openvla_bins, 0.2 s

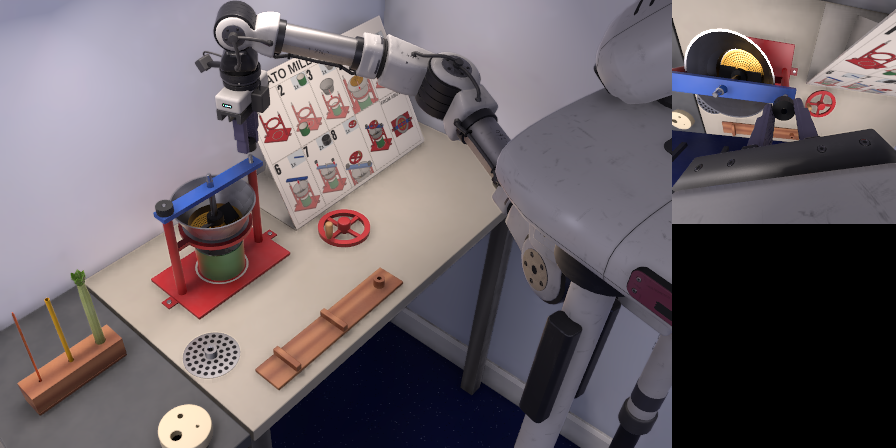R -161 -152 1276, 0 75 66, 36 -62 70, 28. Base. Camera 1802, 0 -75 -66

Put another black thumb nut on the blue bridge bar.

129 130 131 128 128 128 2 128 128 128
